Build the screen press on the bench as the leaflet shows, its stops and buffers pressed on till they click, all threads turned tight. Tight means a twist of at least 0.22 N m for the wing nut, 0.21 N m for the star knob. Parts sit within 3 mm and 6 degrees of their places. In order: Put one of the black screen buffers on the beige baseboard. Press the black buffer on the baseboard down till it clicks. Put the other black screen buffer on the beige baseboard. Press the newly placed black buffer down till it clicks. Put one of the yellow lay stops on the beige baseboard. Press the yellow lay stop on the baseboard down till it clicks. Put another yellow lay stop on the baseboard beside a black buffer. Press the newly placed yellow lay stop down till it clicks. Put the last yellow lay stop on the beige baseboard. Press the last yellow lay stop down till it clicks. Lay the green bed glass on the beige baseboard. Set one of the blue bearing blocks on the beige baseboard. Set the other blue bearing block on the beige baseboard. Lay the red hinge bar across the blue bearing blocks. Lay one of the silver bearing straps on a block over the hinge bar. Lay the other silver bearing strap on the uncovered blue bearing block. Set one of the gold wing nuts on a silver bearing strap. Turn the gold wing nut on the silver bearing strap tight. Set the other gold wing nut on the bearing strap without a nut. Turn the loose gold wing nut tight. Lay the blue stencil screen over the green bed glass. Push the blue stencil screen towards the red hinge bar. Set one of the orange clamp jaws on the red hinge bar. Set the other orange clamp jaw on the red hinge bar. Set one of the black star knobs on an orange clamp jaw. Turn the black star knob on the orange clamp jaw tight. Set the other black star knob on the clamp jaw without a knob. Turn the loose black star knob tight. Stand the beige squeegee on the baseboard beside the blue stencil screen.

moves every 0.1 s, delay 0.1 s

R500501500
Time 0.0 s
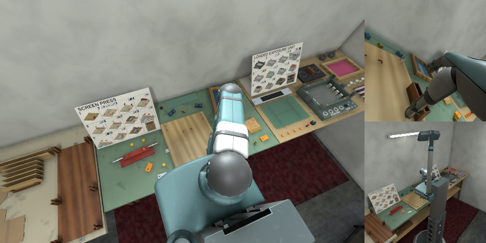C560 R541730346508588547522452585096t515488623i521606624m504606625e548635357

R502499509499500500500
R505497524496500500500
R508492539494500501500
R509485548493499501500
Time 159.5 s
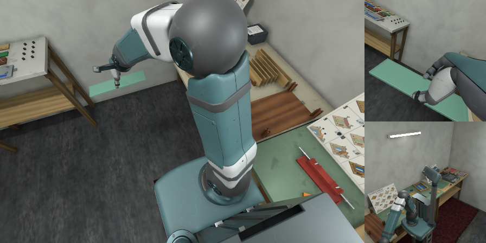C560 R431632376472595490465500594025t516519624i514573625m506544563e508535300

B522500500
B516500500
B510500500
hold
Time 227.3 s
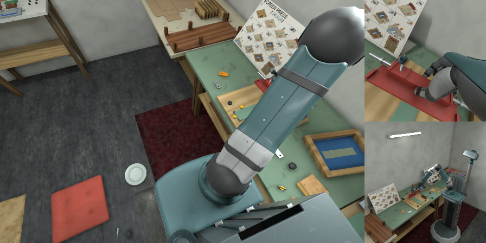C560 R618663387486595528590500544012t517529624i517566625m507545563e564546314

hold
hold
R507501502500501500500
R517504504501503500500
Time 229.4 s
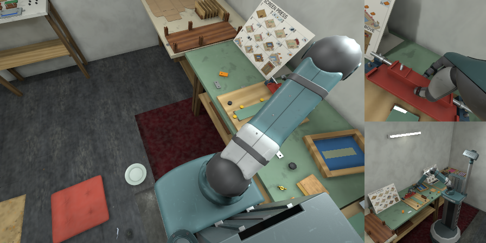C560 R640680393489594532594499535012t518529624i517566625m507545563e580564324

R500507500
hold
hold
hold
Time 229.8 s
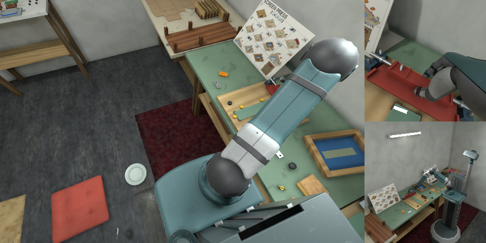C560 R640682393490594532594499535012t518529624i517566625m507545563e581566325

R499500499
hold
R500502500
R500505500
R500506500
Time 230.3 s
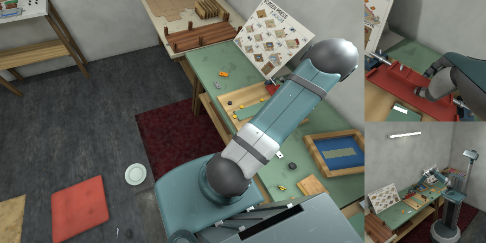C560 R640683394490594532594498535012t518529624i517566625m507545563e581567325

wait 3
R500502499t502515496i501484495
Rt501500500i500499500
Rt500498500i500502500
Rt500496500i500504500
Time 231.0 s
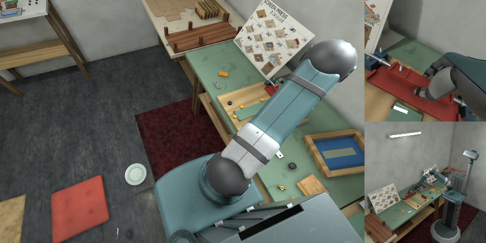C560 R640684394490594532594498535014t517527625i517567626m507545563e581568326

Rt499492500i500506500m500499503
Ri499507500m500499506
Rt498496500i498503500
Rm500500506
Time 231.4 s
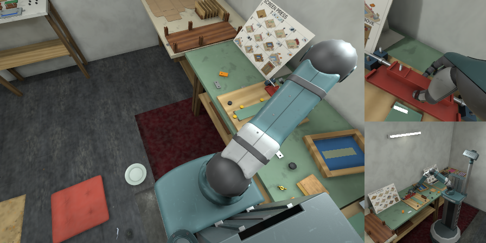C560 R640684393489594532594499535024t517520624i517574626m507544567e581568326

Rm500500506
Ri500499500
R501497499
R502490495500501500500
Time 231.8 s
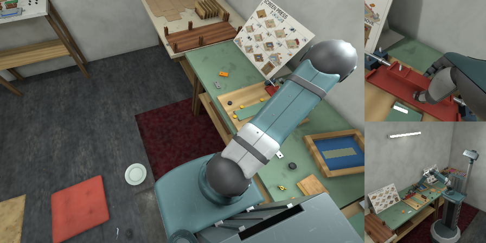C560 R640684393489594532594499535024t515520624i515574626m507544574e581568326

R503485492
R502483491500501500500
R502487493
hold
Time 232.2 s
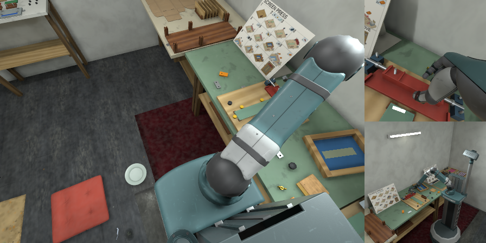C560 R641678390490594532594498533024t515520624i515573626m507544574e580563323

hold
R500501500500500501500
R500501500
R500501500500500500500
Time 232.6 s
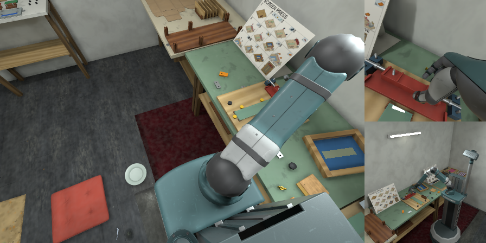C560 R641677390490594532594499533024t515520624i515573626m507544574e579562322

R497498501500499499500t500488500i500512500
R492492504499496499500t500485500i500515500
R480489509497491497500
R466491515494485495500
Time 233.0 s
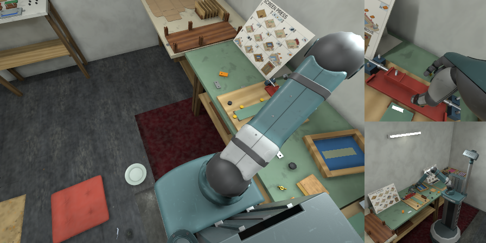C560 R639675391490595531593498536040t515509625i515585626m507544574e578561322

R455495520493480493500
R450498523492477492500
R447500524492476491500
R447501524493476491500
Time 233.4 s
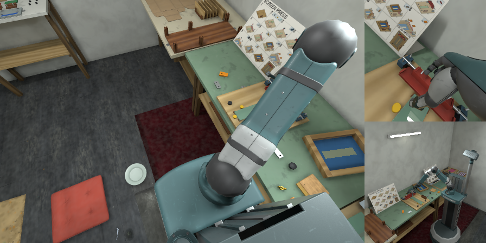C560 R621672398493598518578494562046t515505624i515588626m507544574e571557324

R446502523493476491500
R446503524494475491500
R445504524494475490500
R445505523495475490500
